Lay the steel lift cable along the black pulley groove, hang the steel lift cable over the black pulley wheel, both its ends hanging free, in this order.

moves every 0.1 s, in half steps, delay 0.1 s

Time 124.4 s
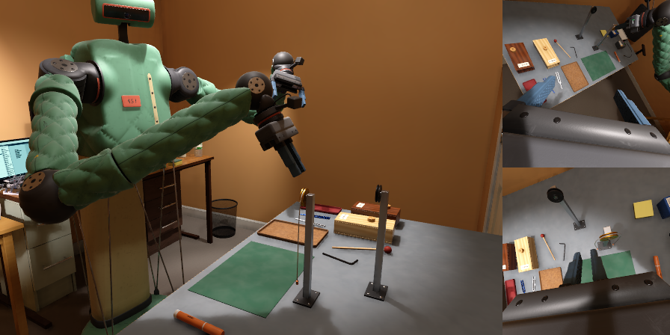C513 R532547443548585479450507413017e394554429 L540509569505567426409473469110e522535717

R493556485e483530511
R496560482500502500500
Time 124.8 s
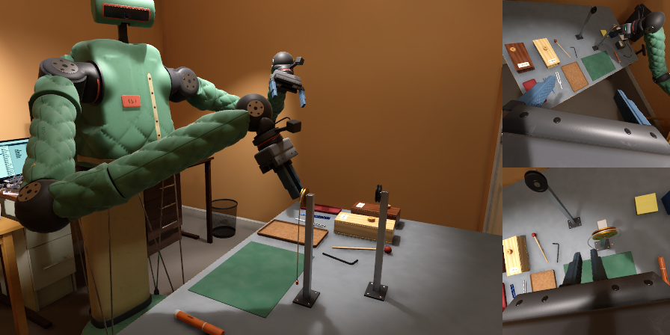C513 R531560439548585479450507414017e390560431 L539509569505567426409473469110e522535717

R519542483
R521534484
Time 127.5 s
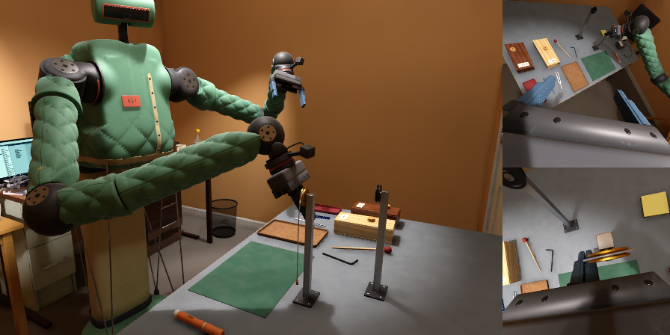C513 R538571434548585479450507414001e391563433 L540509569505567426409473469110e522535717

hold
R501490504506500496500
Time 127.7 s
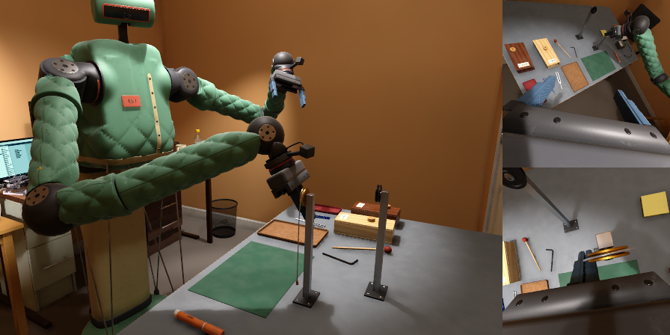C513 R538571434548585479450507414001e391563433 L540509569505567426409473469110e522535717

R503484510513500492500
R504476512520500486500
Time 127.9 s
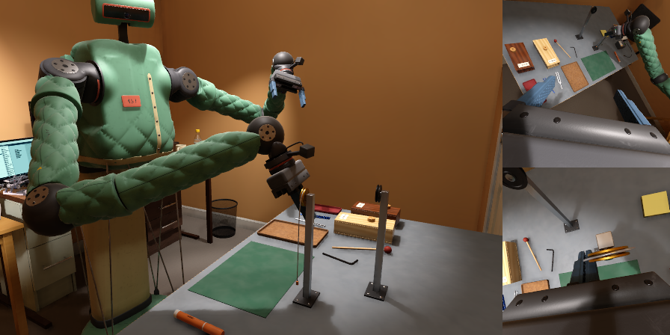C513 R538571435549585481450509414001e391563433 L540509569505567426409473469110e522535717

R503470514527500484500
R502466513530500483500
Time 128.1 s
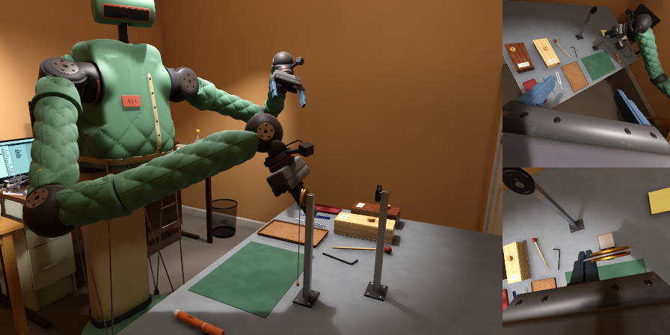C513 R539568436553584487451518415001e391565434 L540509569505567426409473469110e522535717

R500464513530500481500
R493466514530500481500
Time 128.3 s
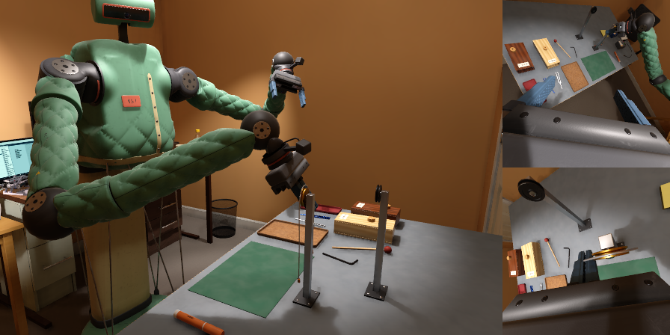C513 R540565438558581496452530418001e390567435 L539509569505567426409473469110e522535717

R484468515528500482500
R472476520522500487500
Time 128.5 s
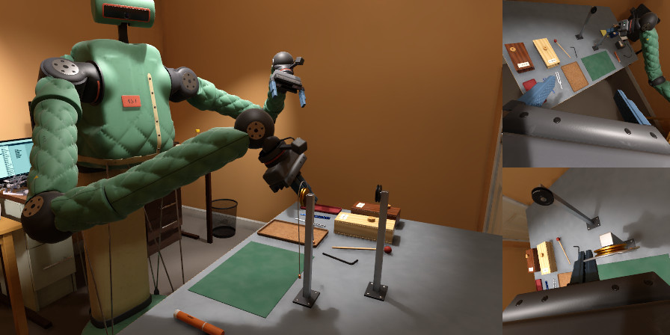C513 R539562439564577505454543422001e388569436 L540509569505567426409473469110e522535717

R462488522516500491500
R467494520508500495500
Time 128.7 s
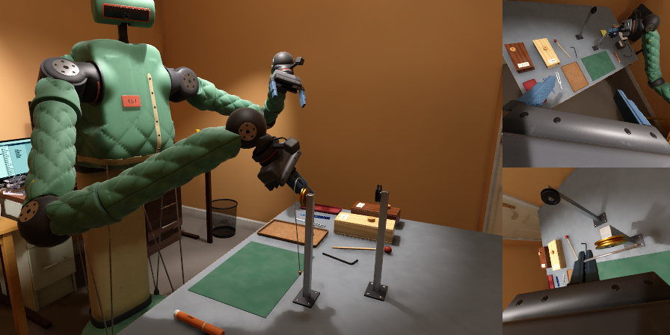C513 R537559441567573512457552426001e385572437 L540509569505567426409473469110e522535717

R479496511503500497500
R489498507
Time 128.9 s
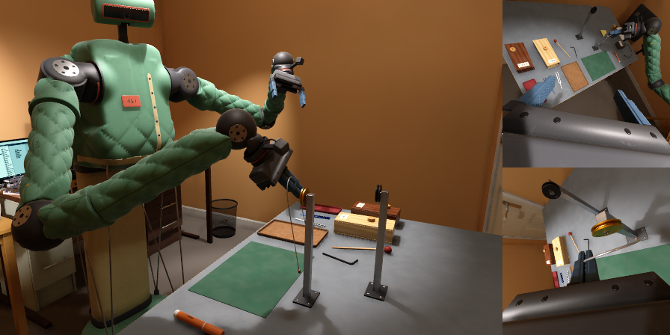C513 R533558443569571514458555428001e381574438 L539509569505567426409473469110e522536718

hold
hold
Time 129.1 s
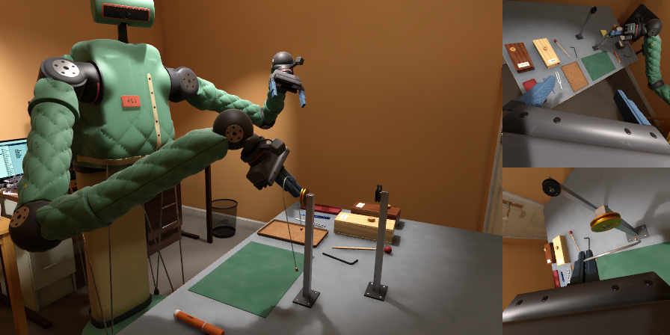C513 R532559444569571515458556429001e380575438 L539509569505567426409473469110e522536717

hold
hold
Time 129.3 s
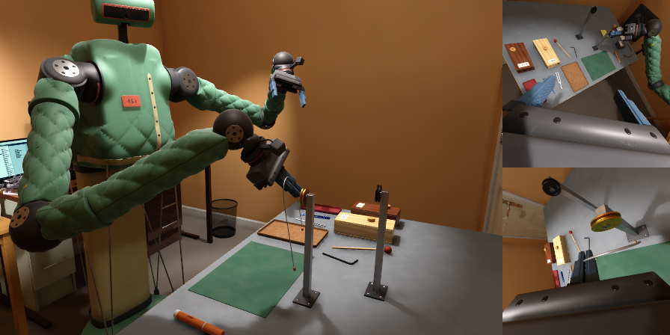C513 R532559444569571515458556429001e380575438 L540509569505567426409473469110e522536717

hold
hold
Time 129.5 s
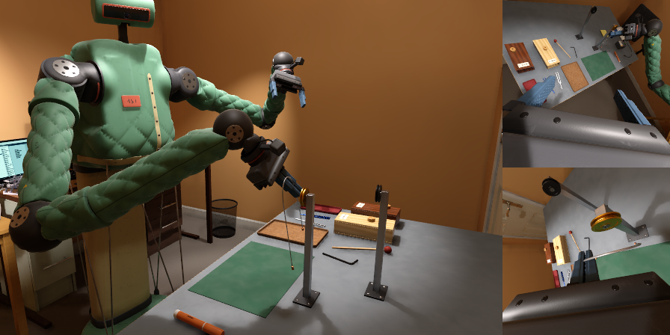C513 R532559444569571515458556428001e380575438 L540509569505567426409473469110e522535717

hold
R502496505
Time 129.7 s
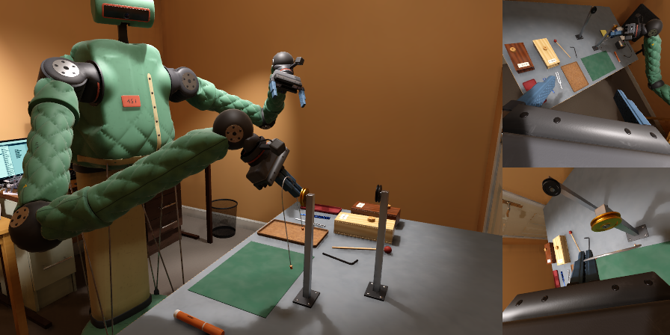C513 R532559444569571515458556428001e380575438 L539509569505567426409473469110e522535717

R510494514
R522490527
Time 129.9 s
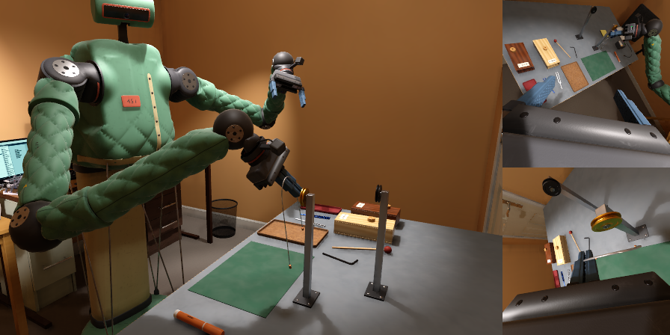C513 R532559445569571515458556428001e380575438 L539509569505567426409473469110e522535717

R535488538
R548488545e565500526
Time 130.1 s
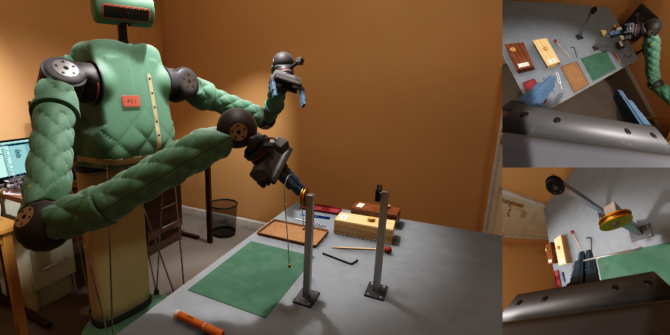C513 R535558448569571515458556429001e383575439 L539509569505567426409473469110e522536718

R559488543
R567486526500498500500
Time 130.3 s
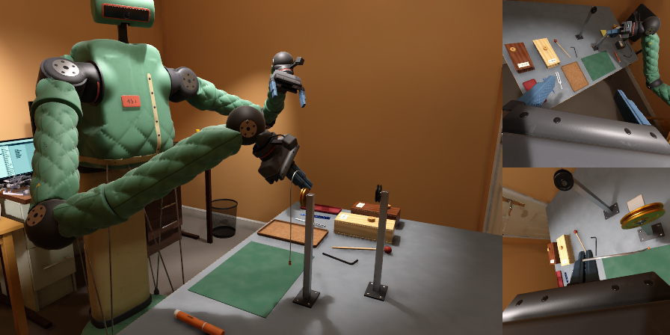C513 R540557452569571515458556428001e389575441 L540509569505567426409473469110e522536718

R573484509
R572486494
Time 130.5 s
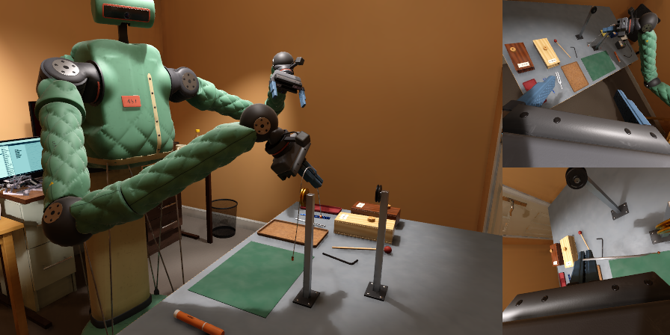C513 R548556456569571515459556428001e397573443 L540509569505567426409473469110e523535717

R572488488
R563490485
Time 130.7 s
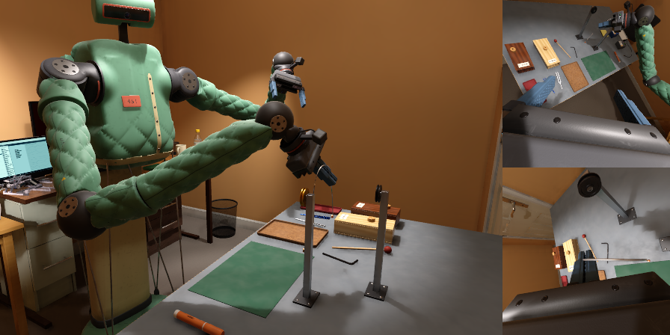C513 R557555455569571516459556428001e405570445 L540509569505567426409473469110e523535717

R557492482
R544496484
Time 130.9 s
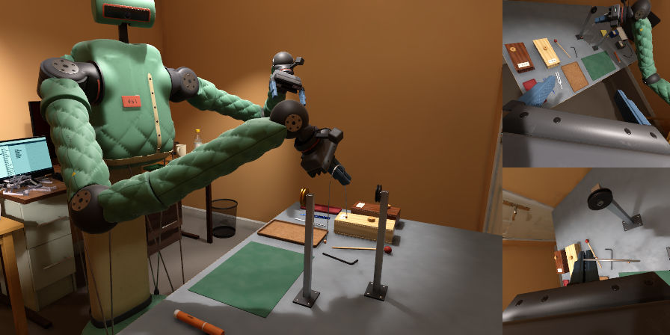C513 R565554454569571516459556428001e411566446 L540509569505567426409473469110e523535717

R538496484
R533500486
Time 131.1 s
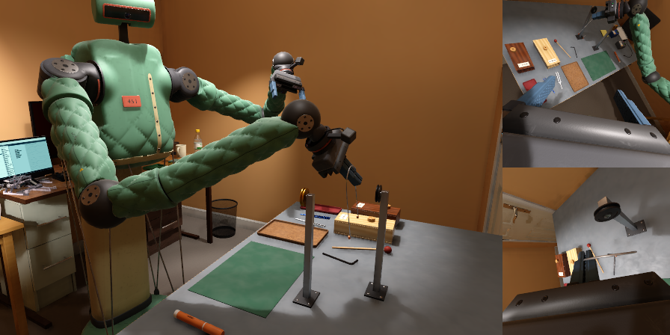C513 R570554452569571516459556428001e415564447 L540509569505567426409473469110e523535717

R528502487
R526506488
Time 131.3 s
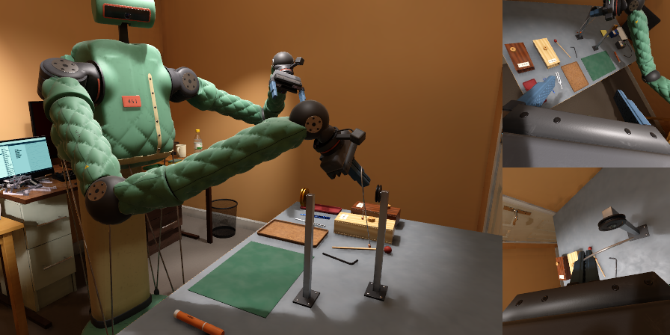C513 R574554450569571516459556428001e419562448 L540509569505567426409473469110e523535717

R526506488
R522508487
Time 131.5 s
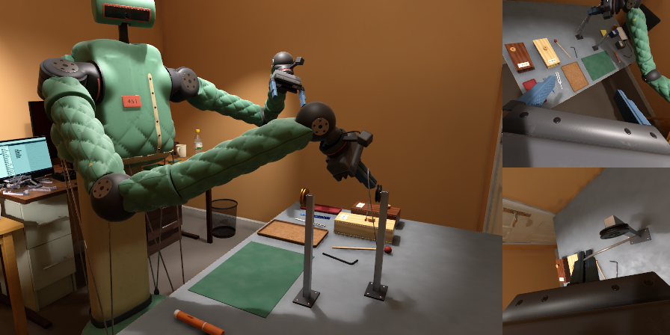C513 R578555449569571516459556428001e421561449 L540509569505567426409473469110e523535717

R517510487
R512514490
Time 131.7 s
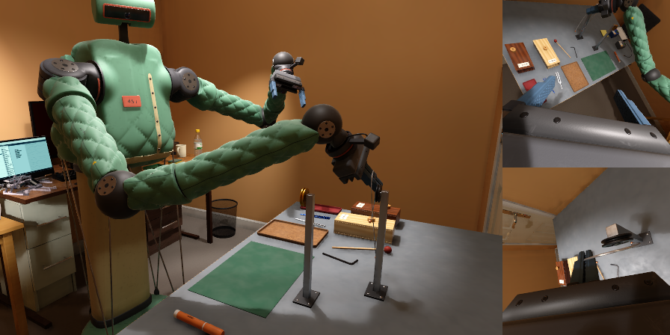C513 R581557448569571516459556428001e423559450 L540509569505567426409473469110e523535717

R509514493
R503510497
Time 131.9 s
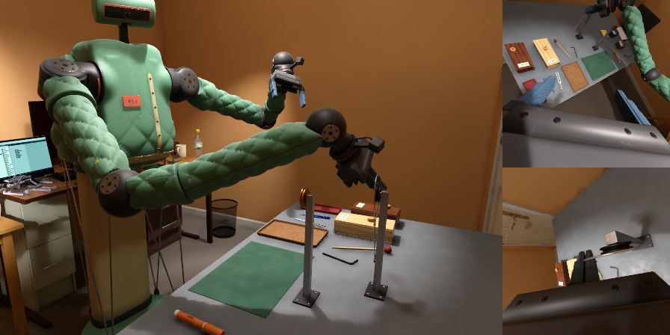C513 R583558446569571516459556428001e424559451 L540509569505567426409473469110e523535717

R499504497
hold
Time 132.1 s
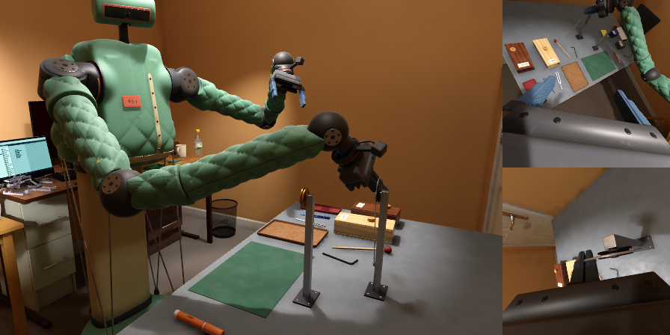C513 R584560446569571516459556428001e425559451 L540509569505567426409473469110e523535717

hold
hold
